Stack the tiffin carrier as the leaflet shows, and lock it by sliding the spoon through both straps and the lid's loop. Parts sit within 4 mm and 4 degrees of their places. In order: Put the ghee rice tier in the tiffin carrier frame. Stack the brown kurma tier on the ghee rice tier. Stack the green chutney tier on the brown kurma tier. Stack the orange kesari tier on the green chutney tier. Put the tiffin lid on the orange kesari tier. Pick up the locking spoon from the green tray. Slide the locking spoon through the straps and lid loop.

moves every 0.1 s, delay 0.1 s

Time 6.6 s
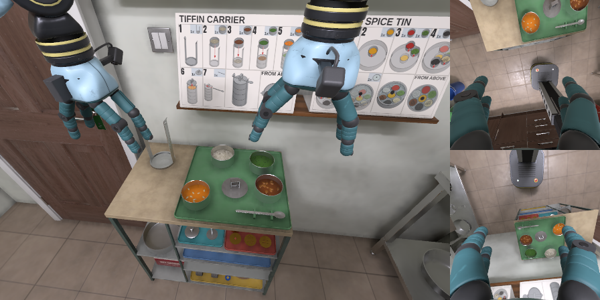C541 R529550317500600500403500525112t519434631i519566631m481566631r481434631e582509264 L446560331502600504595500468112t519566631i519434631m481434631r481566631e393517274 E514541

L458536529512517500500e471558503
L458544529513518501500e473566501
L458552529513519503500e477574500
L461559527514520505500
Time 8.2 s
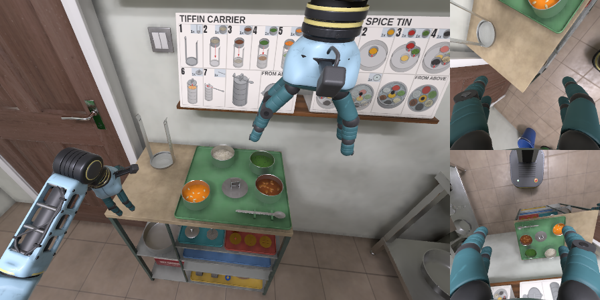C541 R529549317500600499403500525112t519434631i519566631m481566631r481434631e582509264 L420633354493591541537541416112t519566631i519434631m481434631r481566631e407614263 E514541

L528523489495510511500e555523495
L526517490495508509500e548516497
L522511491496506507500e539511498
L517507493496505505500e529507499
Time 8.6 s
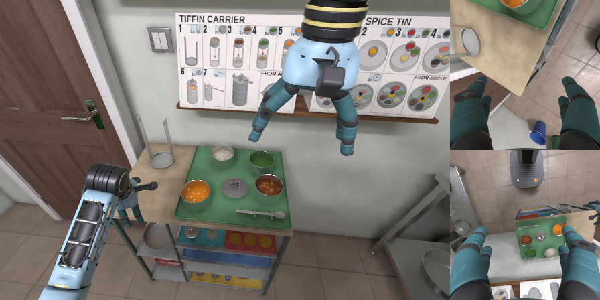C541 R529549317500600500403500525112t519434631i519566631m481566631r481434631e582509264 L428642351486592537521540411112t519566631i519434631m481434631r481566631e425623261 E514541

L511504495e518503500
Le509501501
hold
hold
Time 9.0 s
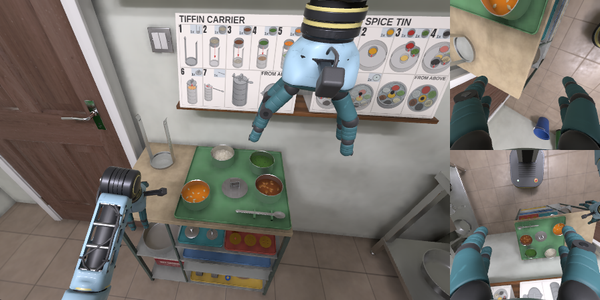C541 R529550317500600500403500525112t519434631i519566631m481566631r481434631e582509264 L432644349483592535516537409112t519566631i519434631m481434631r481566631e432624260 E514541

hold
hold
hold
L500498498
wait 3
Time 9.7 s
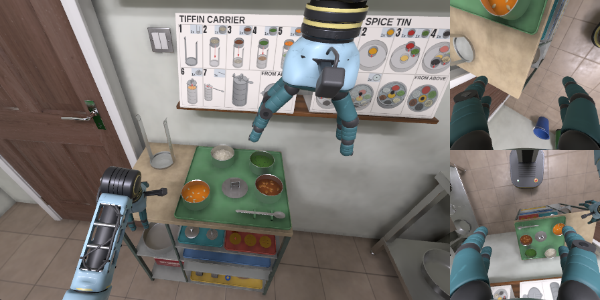C541 R529550317500600500403500525112t519434631i519566631m481566631r481434631e582509264 L433644349483592535516537409112t519566631i519434631m481434631r481566631e433624260 E514541

hold
Lt500502499i500498499m500498499r500502499
Lt500510495i500490495m500490495r500510495
Lt500520489i500480489m500480489r500520489
Lt500524484i500475484m500475484r500525484
Lt500519486i500479485m500479485r500521485
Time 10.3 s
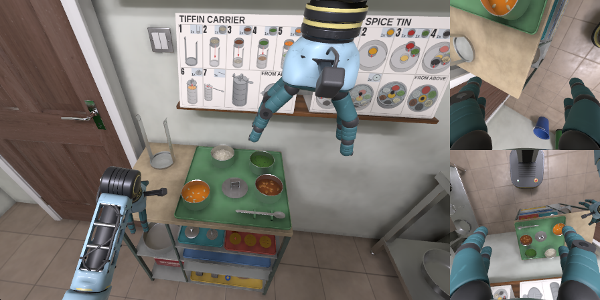C541 R529550317500600500403500525112t519434631i519566631m481566631r481434631e582509264 L433644349483592535516537409112t519580624i519422625m481422625r481578625e433624260 E514541

hold
hold
Li500498498r500502498
hold
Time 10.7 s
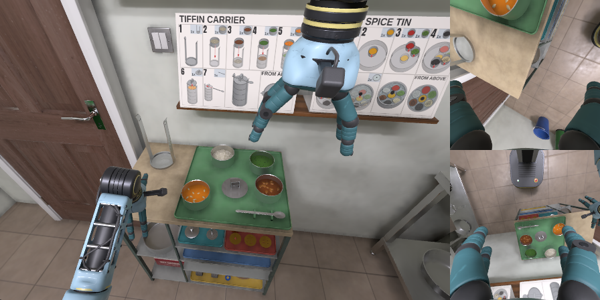C541 R529550317500600500403500525112t519434631i519566631m481566631r481434631e582509264 L433644349483592535516537409112t519593614i519406613m481406613r481594613e433624260 E514541

B502501496
B507502486
L501500500 B514505472
B521507458
B527508446
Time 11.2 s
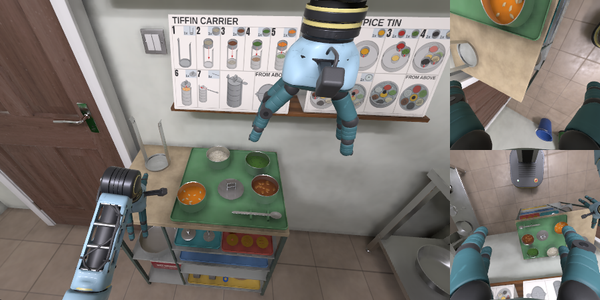C541 R529549317500600500403500525112t519434631i519566631m481566631r481434631e583509265 L433644349483592535516537409112t519593614i519406613m481406613r481594613e433624263 E514541

B532509436
B536510428
B538511424
B539511423
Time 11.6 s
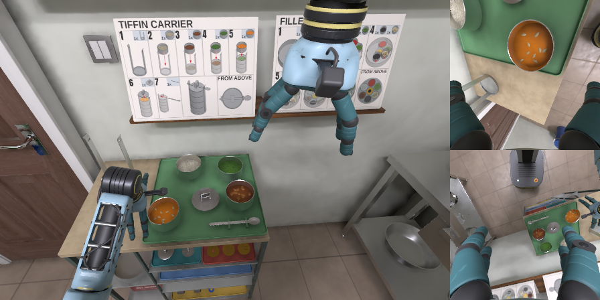C541 R529550317500600499403500525112t519434631i519566631m481566631r481434631e582509264 L433644349483592535516537408112t519593614i519406613m481406613r481594613e433624261 E514541

B538511424
B536510428
B532509436
B527508446
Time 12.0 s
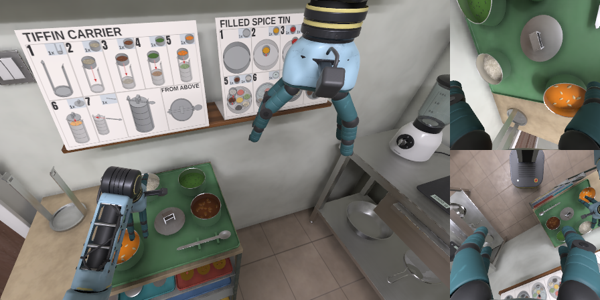C542 R529550317500600499403500525112t519434631i519566631m481566631r481434631e582509263 L433644349483592534516537408112t519593614i519406613m481406613r481594613e433624260 E514541

B521507457
L500498497 B514505470
B507503485
hold
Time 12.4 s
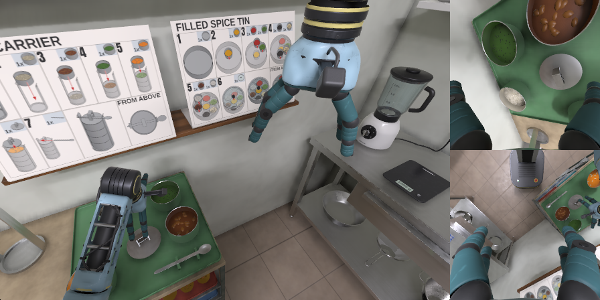C542 R528550316500600499403500525112t519434631i519566631m481566631r481434631e582508263 L433644348483592534516537408112t519593614i519406613m481406613r481594613e432624259 E514541

hold
hold
hold
hold
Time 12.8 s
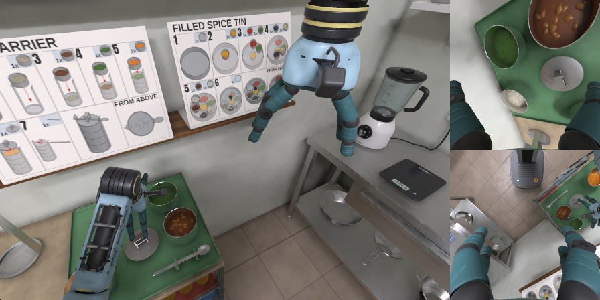C541 R529549317500600500403500525112t519434631i519566631m481566631r481434631e582509264 L433644349483592535516537409112t519593614i519406613m481406613r481594613e433624260 E514541

hold
hold
hold
E504501
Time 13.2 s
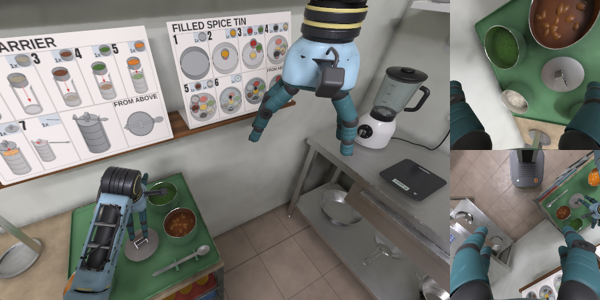C542 R529550317500600499403500525112t519434631i519566631m481566631r481434631e582509264 L433644349483592535516537408112t519593614i519406613m481406613r481594613e433624260 E514541

E523508
E549517
E568523
E566522
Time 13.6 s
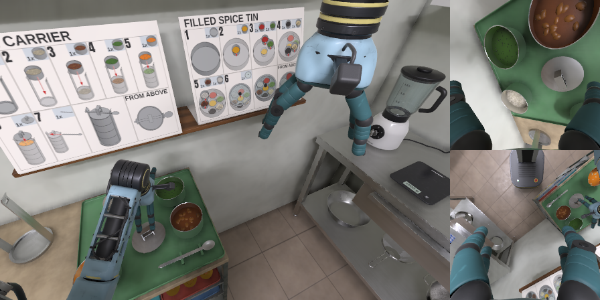C543 R535549315500600500405500532112t519434631i519566631m481566631r481434631e584508258 L442644354486592536509537408112t519593614i519406613m481406613r481594613e435624265 E518542

hold
hold
hold
hold
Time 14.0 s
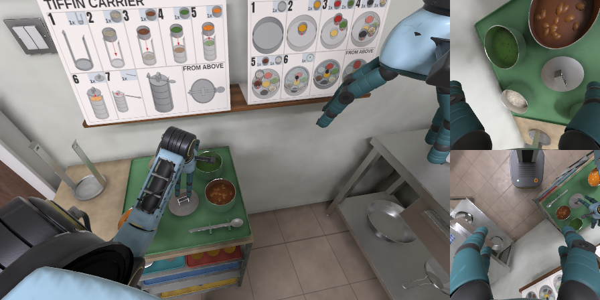C547 R552548306500600500415500552112t519434631i519566631m481566631r481434631e588507239 L470642364494592538488537408112t519593614i519406613m481406613r481594613e444623279 E531547

hold
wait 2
L491501504502500500500t500491506i500509506m500509506r500491506
L481502511503500501500t500487509i500513509m500513509r500487509
L467505518506500501500t500487508i500513508m500513508r500487508
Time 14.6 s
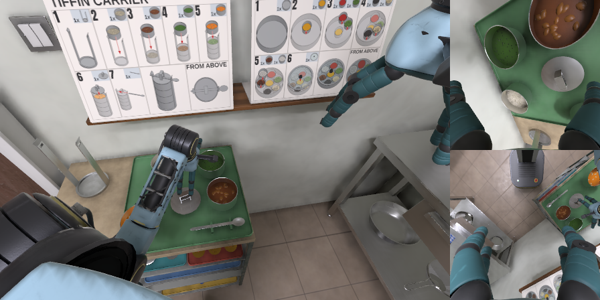C547 R553548305500600500415500553112t519434631i519566631m481566631r481434631e588507239 L470642365495592538488538408112t519592615i519407614m481407614r481593614e444623280 E531547

L458507524507500501500t500489507i500513508m500513508r500487508
L452511527508500501500t500499500i500503502m500503502r500497502
L451514528509500501500t500490505i500517508m500517508r500483508
L453516526509500502500t500496502i500505503m500505503r500495503
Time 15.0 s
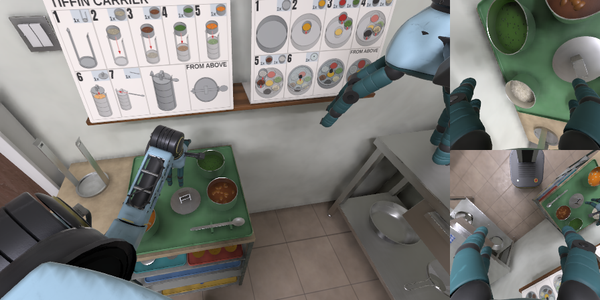C547 R553548305500600500415500553112t519434631i519566631m481566631r481434631e588507239 L458645372494589544487543411112t519577624i519421623m481421623r481579623e438622280 E531547

L458517523508500502500t500488506i500516507m500516507r500484507
L467514518507500501500t500500501i500501501m500501501r500499501
L476511513505500501500t500503499i500496499m500496499r500504499
L486506507m500493497
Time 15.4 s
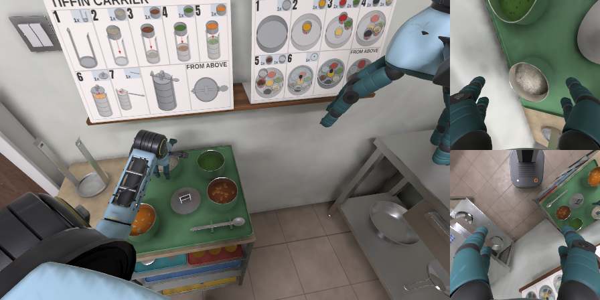C547 R553548305500600500415500553112t519434631i519566631m481566631r481434631e588507239 L444650381493585552486550415112t519569628i519432629m481432629r481568629e433620279 E531547

hold
hold
Li500499499r500501499
hold
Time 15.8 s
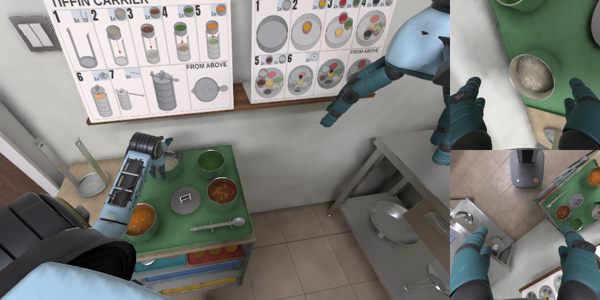C547 R553548305500600500415500553112t519434631i519566631m481566631r481434631e588507239 L441652383492584554486552416112t519575626i519425626m481425626r481575626e432620279 E531547

L500499499
L500503501498500499500
L499512504493500499500
L499520506488500498500
L498526508485500498500
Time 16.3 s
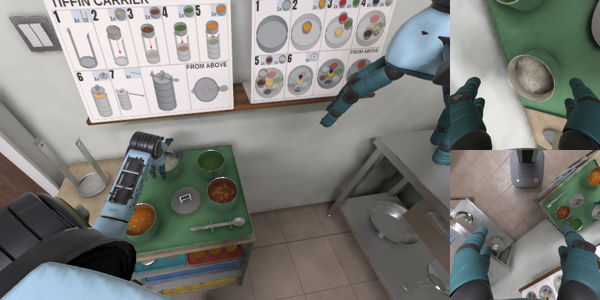C547 R553548305500600500415500553112t519434631i519566631m481566631r481434631e588507239 L441654384493586550487549414112t519575626i519425626m481425626r481575626e432620281 E531547

L499526508485500498500
L498523508486500498500
L499521506487500498500
L499518506489500498500
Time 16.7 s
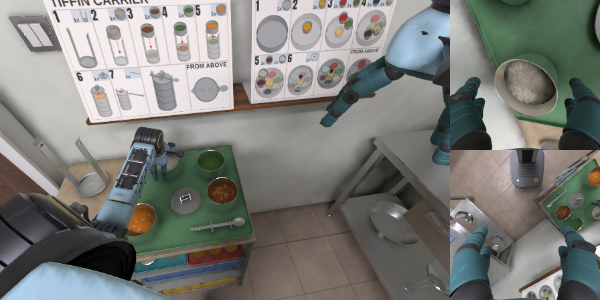C547 R553548305500600500415500553112t519434631i519566631m481566631r481434631e588507238 L440663386495594535488534407112t519575626i519425626m481425626r481575626e434618290 E531547

L500514504492500498500
hold
L500502500498500500500
hold
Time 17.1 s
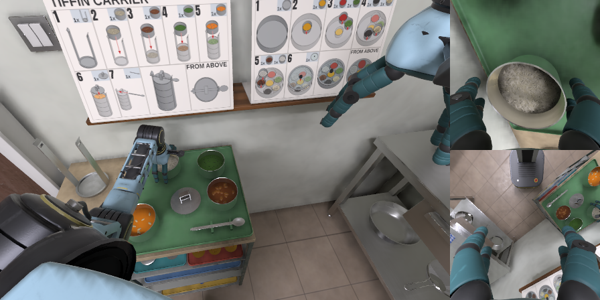C547 R553548305500600500415500553112t519434631i519566631m481566631r481434631e588507238 L440668388497596526488526404112t519575626i519425626m481425626r481575626e435615297 E531547

Lt500488505i500512505m500511505r500488505
hold
Lt500489504
Lt500492501i500509502m500509502r500491502
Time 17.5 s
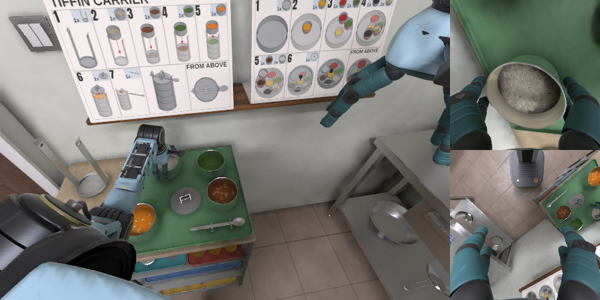C547 R553548305500600500415500553112t519434631i519566631m481566631r481434631e588507238 L440668388496597526488525404112t519565630i519434630m481433630r481566630e436615297 E531547

Lt500494500i500505501m500506501r500493501
Lt500498501m500504501r500497501
Lt500492503i500513504m500514504r500488504
Lt500485504i500525505m500525506r500477505
Lt500480503i500531504m500532505r500469504
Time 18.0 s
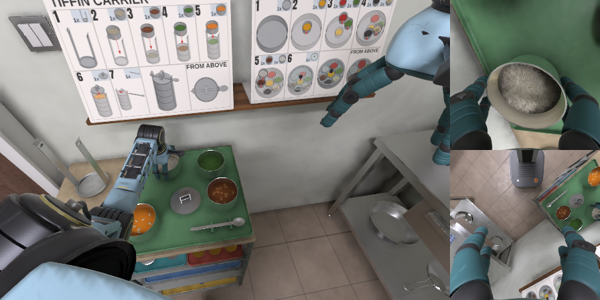C547 R553548305500600500415500553112t519434631i519566631m481566631r481434631e588507238 L440668388496597526488525404108t519562631i519437631m481436630r481562631e436615297 E531547

Lt500480503i500530504
L501497493501500500500m500530504
L503491484503500500500
L497483475505500500500
L485474471505500501500
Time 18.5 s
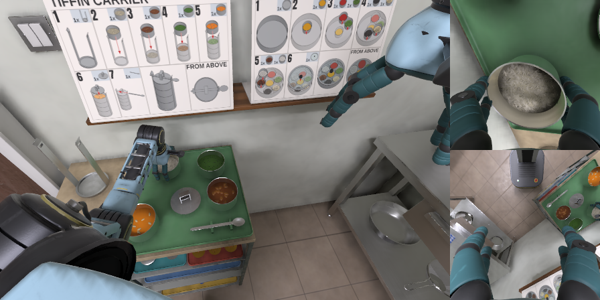C547 R553548305500600499415500553112t519434631i519566631m481566631r481434631e588507238 L440667386496596526488526404106t519560631i519439631m481437631r481561631e435616295 E531547

L472470467
L463472463
L458478458501501500500
L456484452500502500500
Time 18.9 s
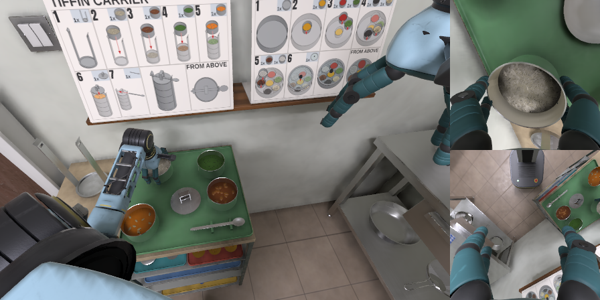C547 R553548305500600500415500553112t519434631i519566631m481566631r481434631e588507238 L433659377496595531488530405105t520560631i519439631m481438631r481561631e429618284 E531547

L454488448499502500500
L454489446
L452491447498502500500
L448494450498502501500
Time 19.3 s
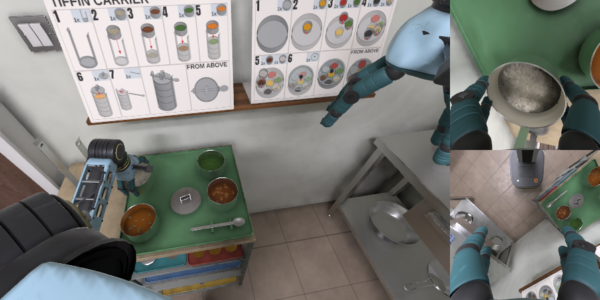C547 R553548305500600499415500553112t519434631i519566631m481566631r481434631e588507238 L419655361497595531486530406105t520560631i519439631m481438631r481561631e422617268 E531547

L443498456498502501500
L439504463498502501500
L436509473498503500500
L434514481
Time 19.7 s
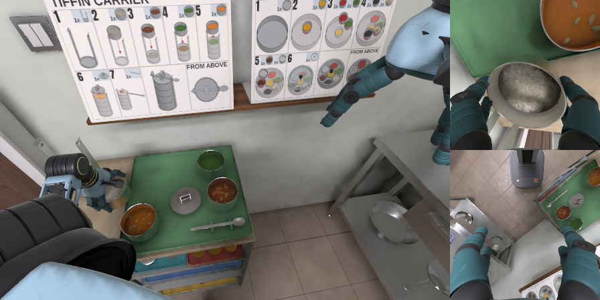C547 R553548305500600500415500553112t519434631i519566631m481566631r481434631e588507239 L401655346497596529484528405105t520560631i519439631m481438631r481561631e417613256 E531547

L435517488498502500500
L437519492498502501500
L445516495
L457512496
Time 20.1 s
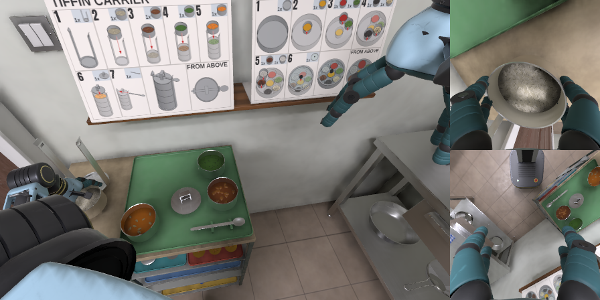C547 R553548305500600500415500553112t519434631i519566631m481566631r481434631e589507239 L380661342499596527481526405105t520560631i519439631m481438631r481561631e411610257 E531547

L472507497500501501500
L485502498
Lt498481503i501529504m501530504r501471504
L499498499i501529504m501530504r501471504
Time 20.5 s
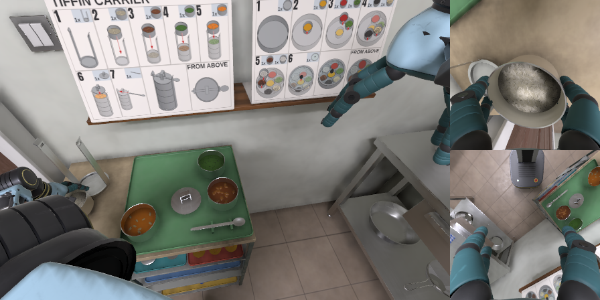C547 R553548305500600500415500553112t519434631i519566631m481566631r481434631e589507239 L368665341499596526479526406105t520560631i519439631m481438631r481561631e408607261 E531547

Li501529503m501530504r501471503
Li501528503m501530504r501471503
Li501528503m501530504r501471503
Li501528504m502530504r502471504
Li502528504m502530504r502471504
Li502528504m502530504r502471504
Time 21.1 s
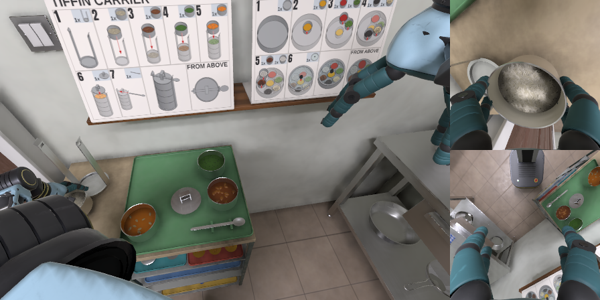C547 R553548305500600500415500553112t519434631i519566631m481566631r481434631e589507239 L368665341499596526479526406105t519560631i519439631m481438631r481561631e408607261 E531547

Li502528503m502530504r502471503
Li502528503m502529504r502471503
L501498500i502528503m502529504r502471503
L503497510i502528504m502530504r502471504
L505496521i502528504m502530504r502471504
L506496532499500500500i502528504m502529504r502471504
L505495537i502528503m502529504r502471503
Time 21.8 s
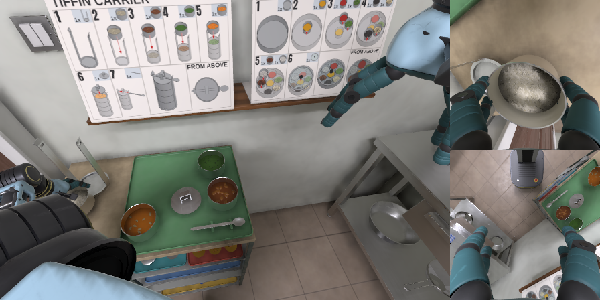C547 R553548305500600500415500553112t519434631i519566631m481566631r481434631e589507239 L369665346499597526479525406105t519560631i519439631m481438631r481561631e407607263 E531547

L503496538i502528503m502529504r502471503
L501496537i502528503m502529504r502471503
L499496536i502528504m502529504r502471504
L499496534i502528504m502529504r502471504
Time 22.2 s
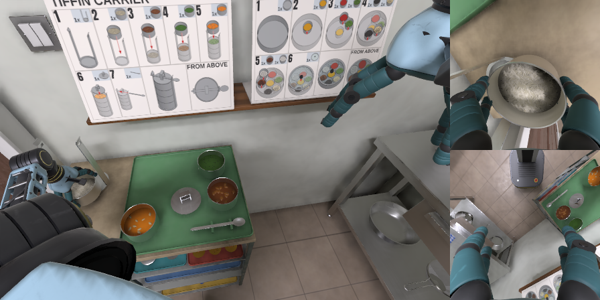C547 R553548305500600500415500553112t519434631i519566631m481566631r481434631e589507238 L369664358499597525479524405105t519560631i519439631m481438631r481561631e406605275 E531547

L498496530i502528504m502529504r502471504
L499497525i502528503m502529504r502471503
L499500517i502528503m502529504r502471503
L500504509i502528503m502529504r502471503
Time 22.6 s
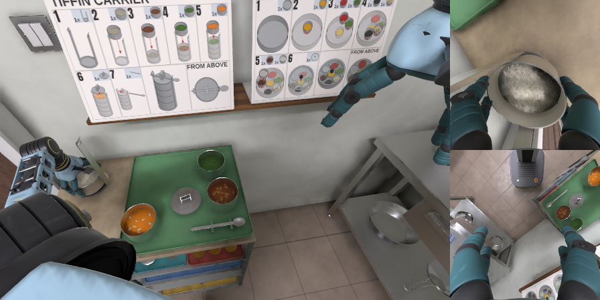C547 R553548305500600500415500553112t519434631i519566631m481566631r481434631e589507238 L369664368499597525479524405105t519560631i519439631m481438631r481561631e406602286 E531547

L500507503i502528504m502529504r502471504
L501510499i502528504m502529504r502471504
L501507498i502528504m502529504r502471504
Li502528503m502529504r502471503
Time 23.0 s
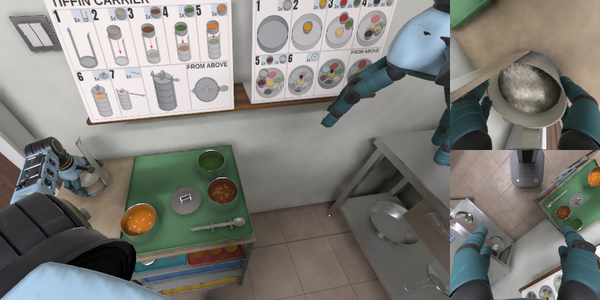C547 R553548305500600500415500553112t519434631i519566631m481566631r481434631e589507238 L369667370499597525479525405105t519560631i519439631m481438631r481561631e406601290 E531547

Lt498480503i502528503m502529504r502471503
Li502528503m502529504r502471503
Li502528504m502529504r502471504
Li502528504m502530504r502471504
L500500499t499490502i501514503m501515503r501486503
Lt501500500i500501500m500499500r500500499
Lt500502500i500498500m500498500r500502500
Lt500504500i500496500m500496500r500504500
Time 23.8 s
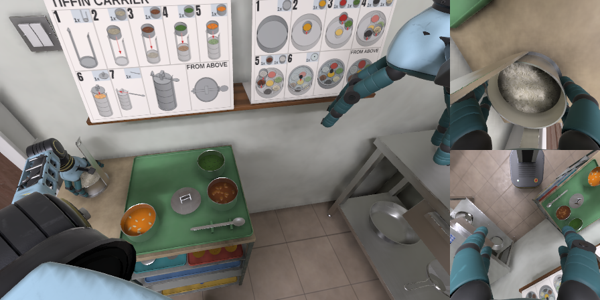C547 R553548305500600500415500553112t519434631i519566631m481566631r481434631e588507239 L368668370499597525479525405108t519561631i519437630m481436630r481563631e406601290 E531547

Lt499509498i500493498m500493498r500508498
Lt499508498i500493498m500493498r500508498
Lt499505498i500495498m500497498r500505498
Li500498499m500500499r500501499
L501495494504500501500m500501500
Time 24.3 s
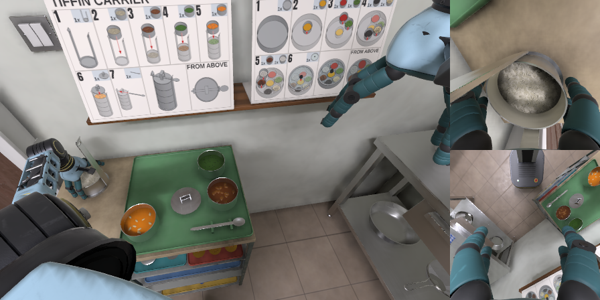C547 R553548305500600500415500553112t519434631i519566631m481566631r481434631e589507238 L369668370499597525479525405112t518570629i519430629m481429629r481571629e407601290 E531547

L501489486509500501500i500501500
L501486471513500501500
L501486454514500501500
L504489441509500500500t500505497i500495497m500495497r500505497
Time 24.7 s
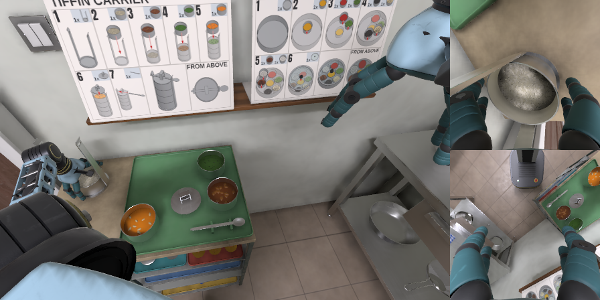C547 R553548305500600499415500553112t519434631i519566631m481566631r481434631e589507238 L369666367498595532479531407112t518570629i519430629m481430629r481570629e406604282 E531547

L509492434500500500500
L522492442495501500500
L539490459493503500500e514506461
L555487477494505500500
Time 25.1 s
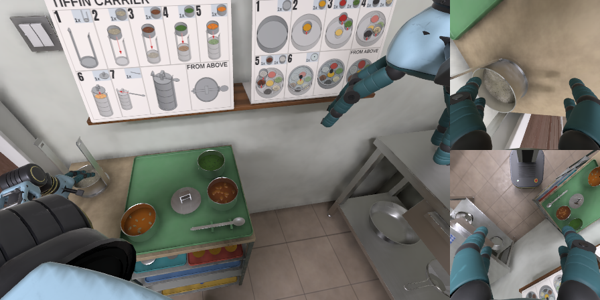C547 R553548305500600500415500553112t519434631i519566631m481566631r481434631e588507239 L372663349497593537479536409112t518575626i519426626m481426626r481574626e410609261 E531547

L565485490495506499500
L569484497496507499500
L570484499497507499500
L570484500497507500500
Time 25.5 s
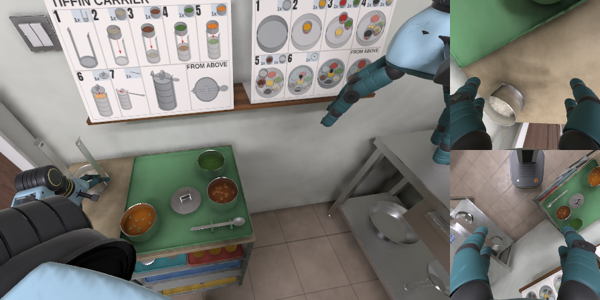C547 R553548305500600499415500553112t519434631i519566631m481566631r481434631e588507239 L390658343499595532473530408112t518575626i519425626m481425626r481575626e414611252 E531547

L571484500497507499500
L571485501497507499500
L571486502498507499500
L572488503498507500500
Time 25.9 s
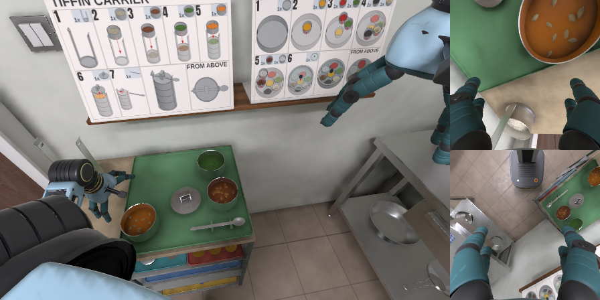C547 R553548305500600500415500553112t519434631i519566631m481566631r481434631e588507239 L413653343501596529466527410112t518575626i519425626m481425626r481575626e418613252 E531547

L572490504498507500500
L572492505497507500500
L571494506497507499500
L571496507497507499500e520512533
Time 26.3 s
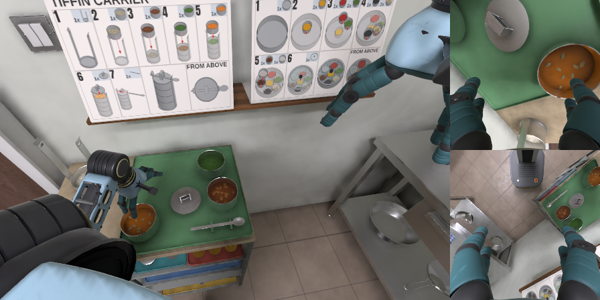C547 R553548305500600500415500553112t519434631i519566631m481566631r481434631e588507239 L436650345502596526460525412112t518575626i519425626m481425626r481575626e421616257 E531547

L571497509498508499500e524512535
L571499510498508500500
L570501510498507500500
L570502511497507500500
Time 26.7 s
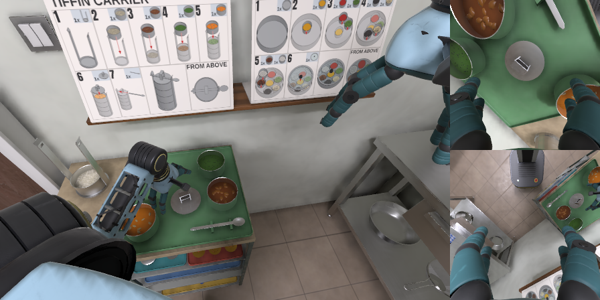C547 R553548305500600500415500553112t519434631i519566631m481566631r481434631e588507239 L459650347504597523453522415112t518575626i519425626m481425626r481575626e428620268 E531547

L570502511497507499500
L569502511498507499500
L566502510498507499500
L558502509499506500500
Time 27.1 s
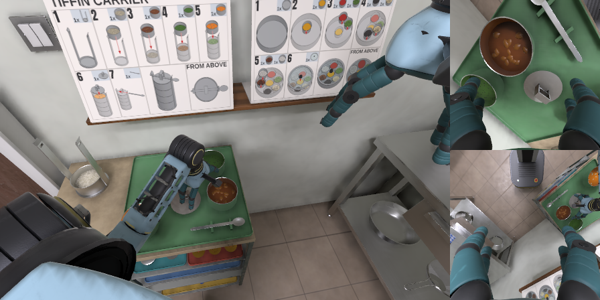C547 R553548305500600500415500553112t519434631i519566631m481566631r481434631e588507239 L482651351505598519446519418112t518575626i519425626m481425626r481575626e439622280 E531547

L546501507499505499500
L531500504
hold
hold
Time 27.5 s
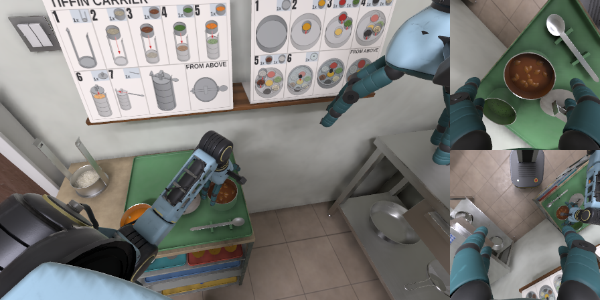C547 R553548305500600500415500553112t519434631i519566631m481566631r481434631e587507239 L498651354506598517442517421112t518575626i519425626m481425626r481575626e449621288 E531547

hold
L500500499500500500500
hold
hold
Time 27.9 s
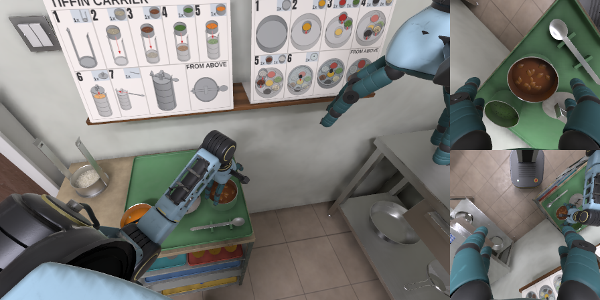C547 R553548305500600500415500553112t519434631i519566631m481566631r481434631e588507239 L500651354506598517441518421112t518575626i519425626m481425626r481575626e450621288 E531547

L498508499502500499500
L495517498504501498500
L493525497505501497500
L493528497506501497500
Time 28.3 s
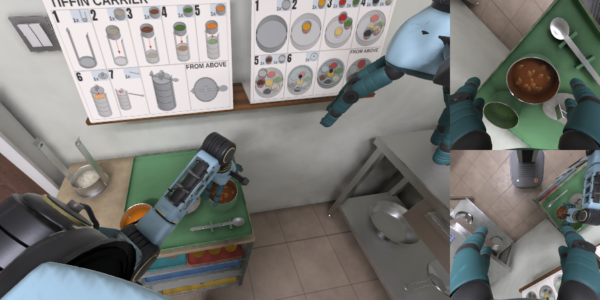C547 R553548305500600500415500553112t519434631i519566631m481566631r481434631e588507239 L500654354507598519441519421112t518575626i519425626m481425626r481575626e449621287 E531547

L495527497
L496526498503500499500
L498522498
L499519499
